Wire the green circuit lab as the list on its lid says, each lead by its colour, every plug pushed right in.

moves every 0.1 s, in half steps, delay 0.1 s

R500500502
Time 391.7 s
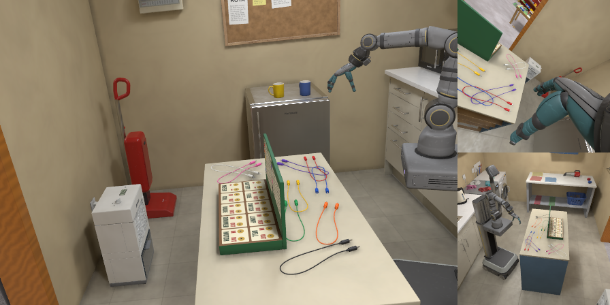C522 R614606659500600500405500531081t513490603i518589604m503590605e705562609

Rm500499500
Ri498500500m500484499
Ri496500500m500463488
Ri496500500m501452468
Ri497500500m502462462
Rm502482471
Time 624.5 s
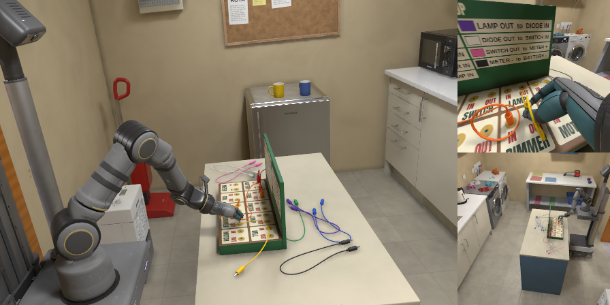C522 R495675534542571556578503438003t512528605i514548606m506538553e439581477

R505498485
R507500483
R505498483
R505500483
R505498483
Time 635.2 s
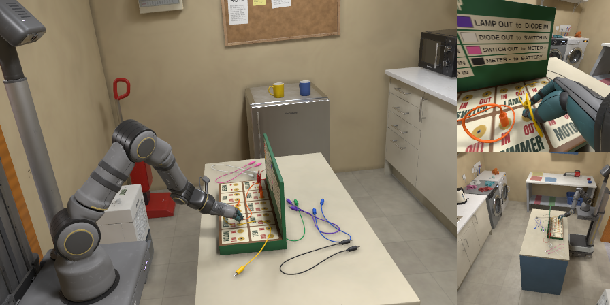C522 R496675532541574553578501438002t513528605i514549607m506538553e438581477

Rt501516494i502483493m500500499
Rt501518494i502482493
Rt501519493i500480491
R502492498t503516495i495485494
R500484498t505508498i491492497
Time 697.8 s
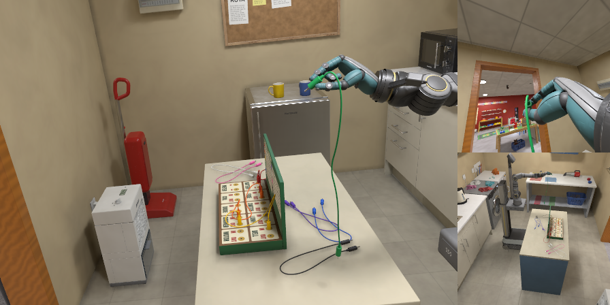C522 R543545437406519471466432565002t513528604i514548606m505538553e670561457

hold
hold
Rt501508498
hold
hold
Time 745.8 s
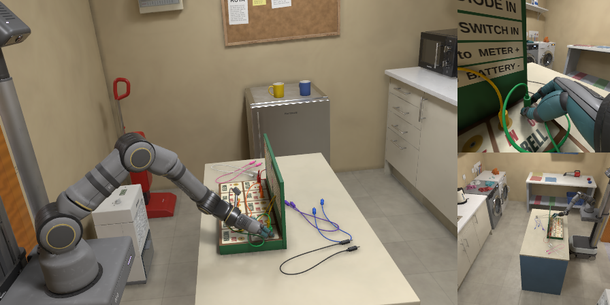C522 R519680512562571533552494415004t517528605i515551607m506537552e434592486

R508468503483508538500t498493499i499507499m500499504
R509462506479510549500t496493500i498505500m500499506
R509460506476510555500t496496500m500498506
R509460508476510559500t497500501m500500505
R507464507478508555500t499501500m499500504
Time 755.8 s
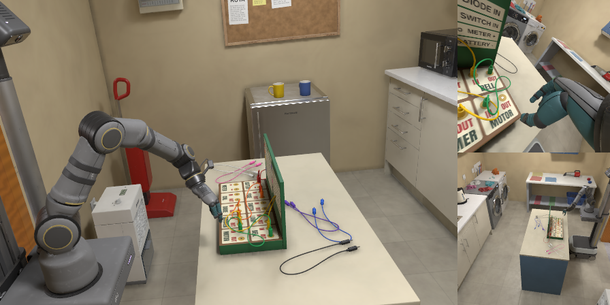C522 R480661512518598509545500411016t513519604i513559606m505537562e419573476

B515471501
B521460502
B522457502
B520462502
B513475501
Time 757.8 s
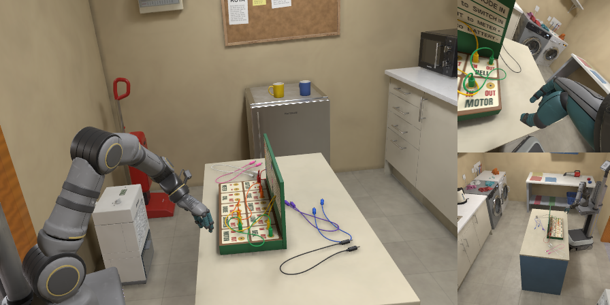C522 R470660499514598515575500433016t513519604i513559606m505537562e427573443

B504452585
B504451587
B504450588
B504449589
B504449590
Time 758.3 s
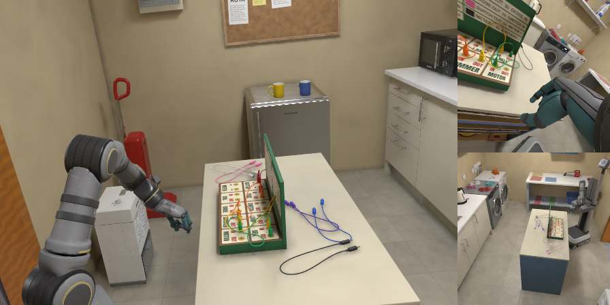C522 R452661498508598518591500459016t513519604i513559606m505537562e428573432

B504449590
B504449590
B504450588
B504451586
B504452584
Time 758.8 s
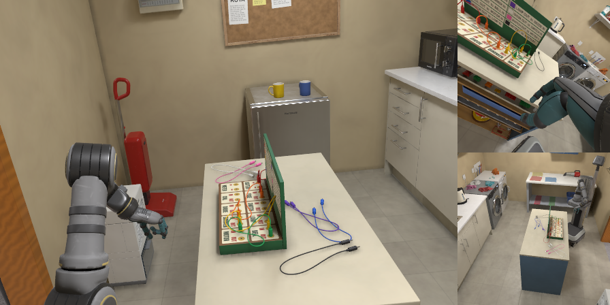C522 R434661492502598520599500489016t513519604i513559606m505537562e432573421

B504454581
B503456578
B503458574
B502460569
B502463563
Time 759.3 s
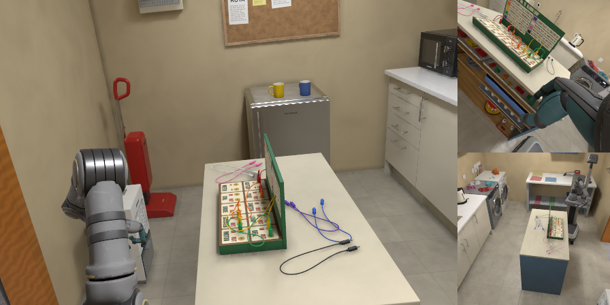C522 R421661481496598520598500518016t513519604i513559606m505537562e438573413

B502467558
B502470553
B501474547
B501477540
B500481533
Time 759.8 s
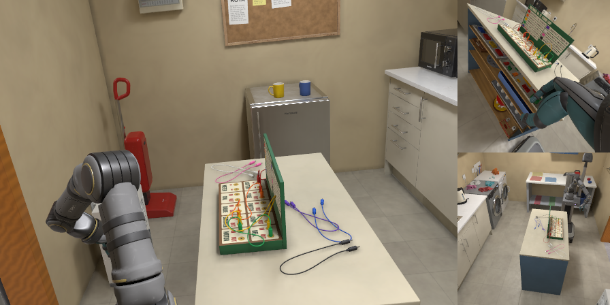C522 R414661472492598519593500537016t513519604i513559606m505537562e445573409

B500485526
B500490519
B500494512
B500497505
B500495501
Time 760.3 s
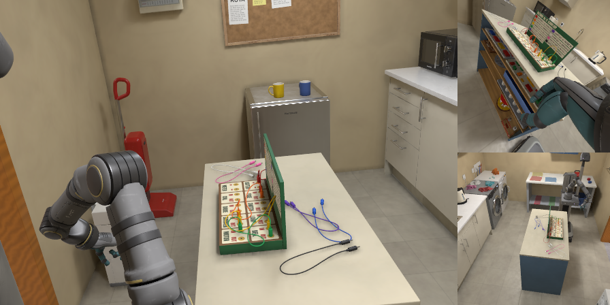C522 R411661468491598518589500545016t513519604i513559606m505537562e447573407

B501488499
B501479500
B502470500
B502462500
B502455500
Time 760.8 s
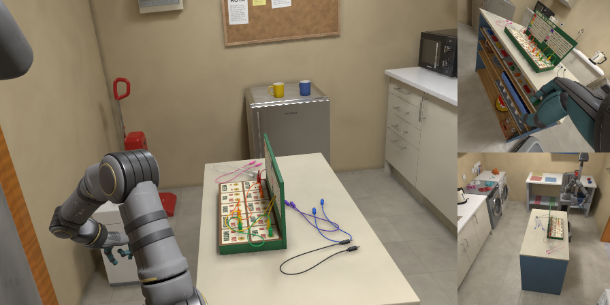C522 R418661468491598518589500545016t513519604i513559606m505537562e455573407

B502449500
B503443500
B503437500
B503433500
B503429500
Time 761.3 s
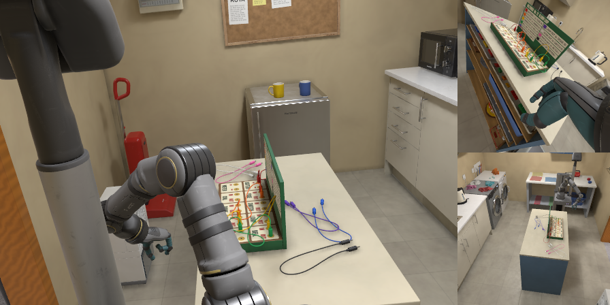C522 R445661470491598518589500545016t513519604i513559606m505537562e482573410

B504427500
B504425500
B504424500
B504425500
B504426500
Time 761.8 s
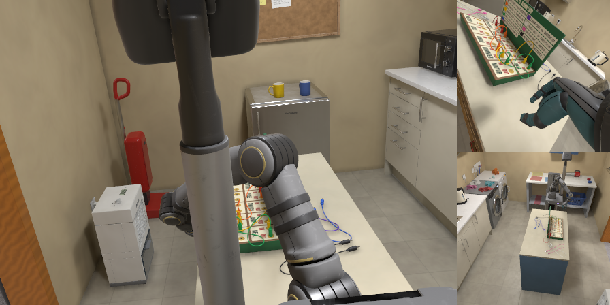C522 R482661473491598518589500545016t513519604i513559606m505537562e519573412

B503429500
B503432501
B503436500
B503441500
B503447500
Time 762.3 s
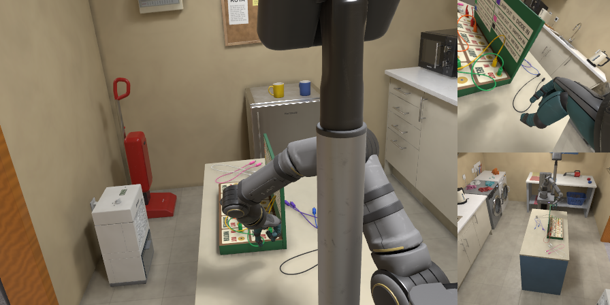C522 R518661476491598518589500545016t513519604i513559606m505537562e555573415

B502454500
B502461500
B501469500
B501477500
B501485500
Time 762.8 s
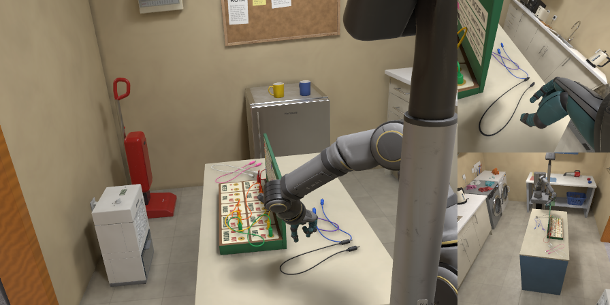C522 R541660477491598518589500545016t513519604i513559606m505537562e577573417

hold
hold
hold
hold
hold
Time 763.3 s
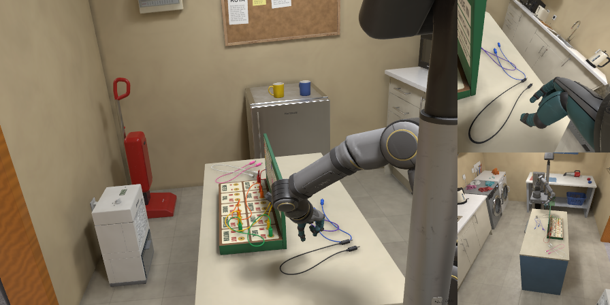C522 R544661478491598518589500545016t513519604i513559606m505537562e581573417

R505496509498492498500
R505492519497480495500
R508486534494458489500
R512480547493440485500
R513478555492424478500
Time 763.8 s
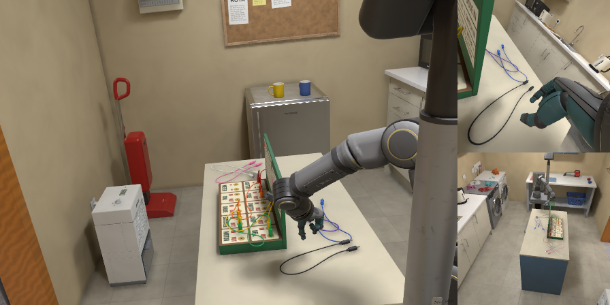C522 R545660480491598516585499553016t513519604i513559606m505537562e582573417

R514478559490416474500
R512482559491412470500
R513484557491410468500
R511490555494410466500
R511494555496412467500
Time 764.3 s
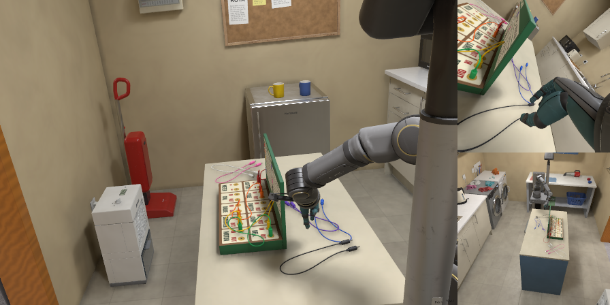C522 R547656490502600507545492589016t513519604i513559606m505537562e587571417

R511500555498412463500
R511504555499414461500
R511508557503414458500
R512512561505416456500
R513516567512418453500
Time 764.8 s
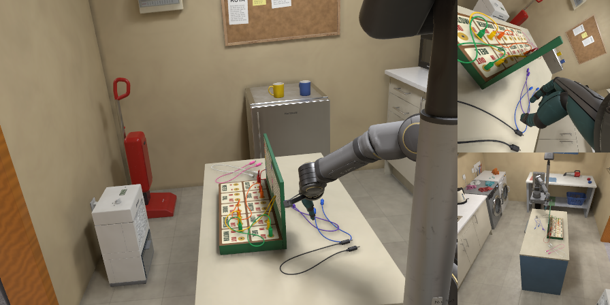C522 R550656500520597510492491599016t513519604i513559606m505537562e591572419

R515520576516422452500
R520524587525430449500
R525528600529438448500
R529532617533444451500
R533536629532446455500
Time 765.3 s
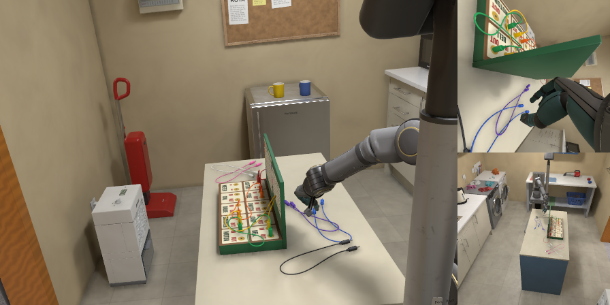C522 R554660517540583538438494578016t513519604i513559606m505537562e592578427

R535542630526440464500
R534548622519434475500
R534558609511428486500
R535564601505426495500
R537562590504432501500
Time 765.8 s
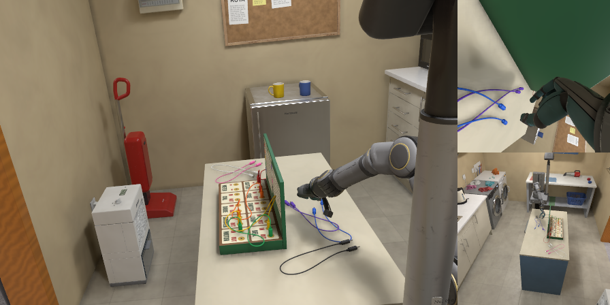C522 R559667541536566566411502546016t513519604i513559606m505537562e596593440

R537556577503444505500
R531542554503460507500
R523530534501476504500
R513516518501486504500
R507508509
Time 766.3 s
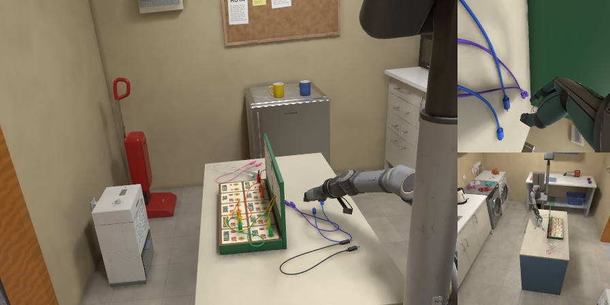C522 R563677555510565575401501513016t513519604i513559606m505537562e606618448

hold
hold
hold
hold
hold
R500514502496506499500
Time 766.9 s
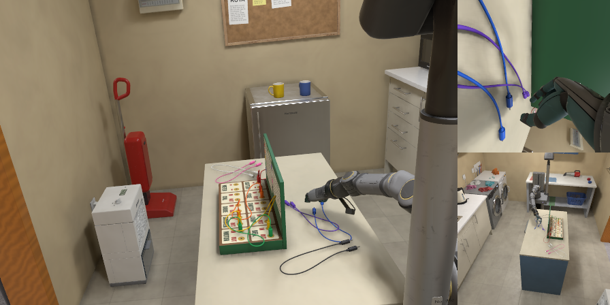C522 R564679557506565576400500509016t513519604i513559606m505537562e605622449

R499530506490510500500
R496550510486514502500
R496558510486516502500
R497552506
R497538504
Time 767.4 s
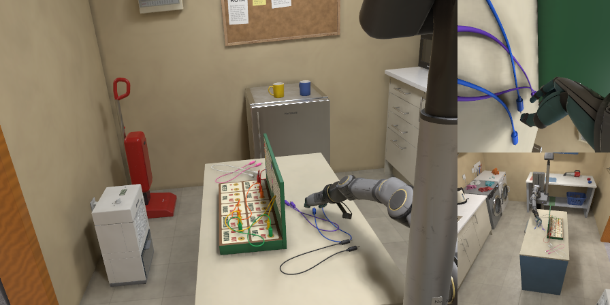C522 R564685558510569572401500515016t513519604i513559606m505537562e600628449

R500522502
hold
hold
hold
hold
R502500498t500503500i500496500
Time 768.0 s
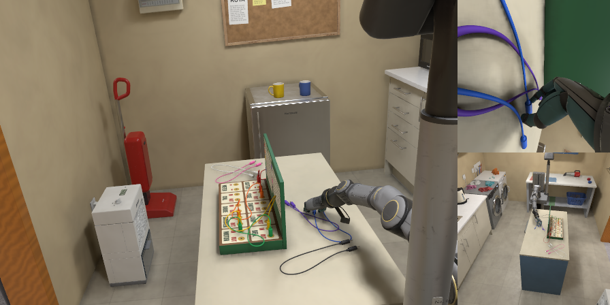C522 R564690558512570570402500518016t512519604i513559606m505537562e596634449

R502498500t500506500i500494500
hold
R500500500t501505500i501493500
Rt501504500i501493500
Rt501504500i501493500
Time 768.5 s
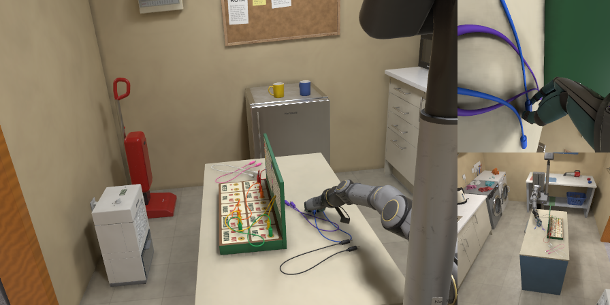C522 R564690558512571570402500518009t512525604i513554606m505537562e596634449

Rt500504500i501492499
Rt500504500i501491499
Rt500502499i501494498
Rt501509497i502489496m500500499
Rt502515495i503484493m500500497
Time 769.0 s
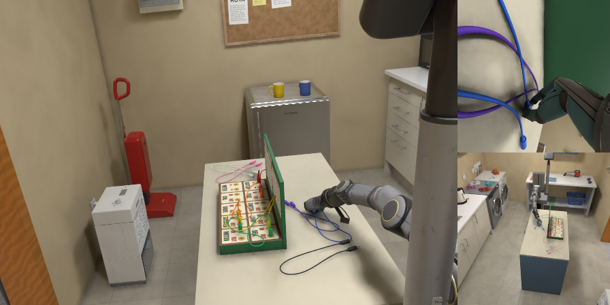C522 R563690558512570570402500518004t513527605i513549607m505537562e596633449

Rt502517494i503482493
Rt502517494i503482493m500500497
Rm500500497
hold
Rm500500497
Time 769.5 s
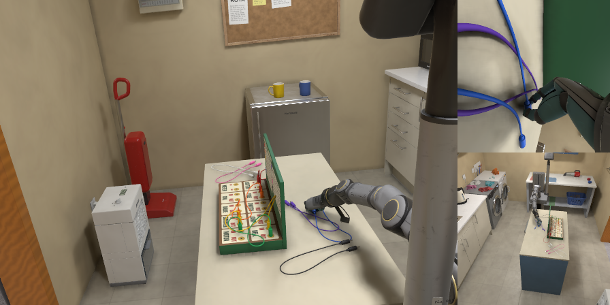C522 R563689559512570570402500518001t513529604i516548606m505537559e596633449

hold
R503504496
R503488496498498500500t504515495i499482492m500500498
R503462496t505515495m500500498
R500418500499506496500
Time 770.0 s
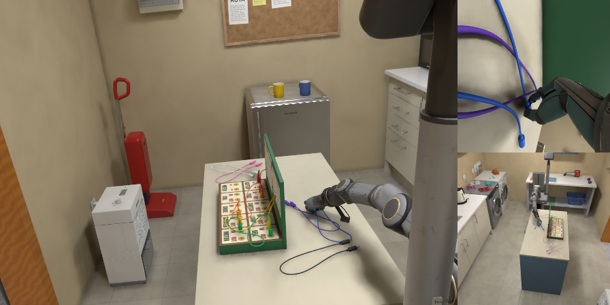C522 R564689558512570570402500517001t511529604i518548606m505537555e596632449

R500376500499516492500t505513496i498485494m500501498
R504350501500530488500t505509497i497489495
R506340501504540489500t506511496i499487495
R506338501510548491500t503514495
R508336503519552497500t501516495i502486495
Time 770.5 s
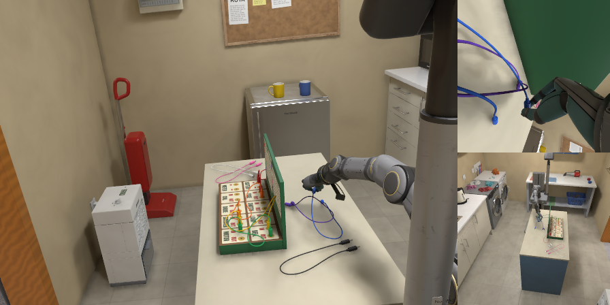C522 R564665558526569567405505531003t517528604i513548606m505538553e595612447

R508336503528554505500t500517494i503484493
R508332503536554514500t499516494i503483493
R510330502547550524500
R510326502555544536500
R512326500563534547500
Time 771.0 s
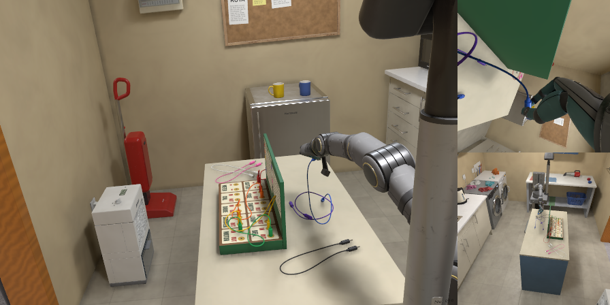C522 R565634559546558568422490561002t517529604i513548606m505538553e580594438

R514330498565522558500e483452457
R516340499566510566500e527450472
R521350497563498570500t498515495e557452485
R521356497558484573500e572462496
R517360497552472574500
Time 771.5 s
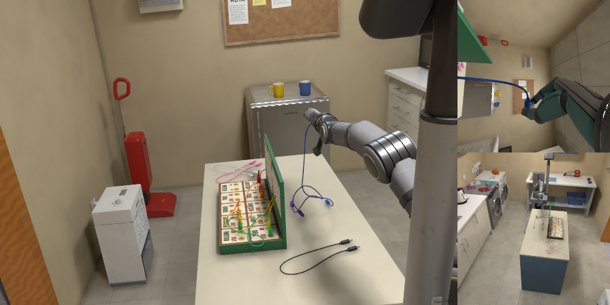C522 R568602560534542584444437554002t516529604i513548606m505538553e577585430

R514364498546462575500
R514372498538456572500
R514380500531452568500t500517494
R516388501525448565500
R516396501520446562500
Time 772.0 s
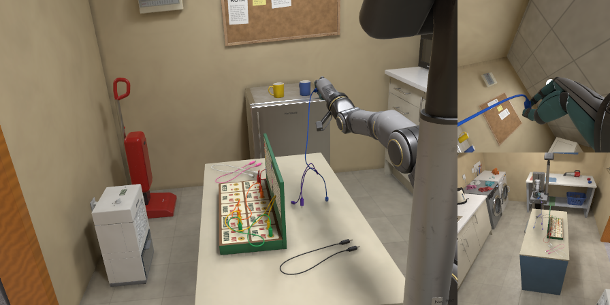C522 R569577560494523597473406521002t513528604i513548606m505538553e590582431

R518400501516444558500
R519404497513444555500
R524408492510446550500
R532414479502448547500
R540420466491450541500
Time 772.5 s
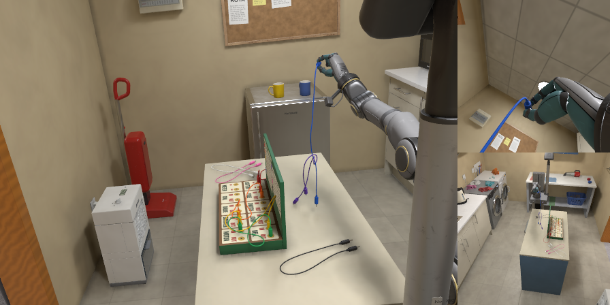C522 R570557559455504589505400507002t512528604i513548606m505538553e597591439

R550432448476454532500t503516494
R554444434461460524500
R558462423450466518500
R563476417443470515500t503512496i502487495
R566488412439476514500t502514495i502486494
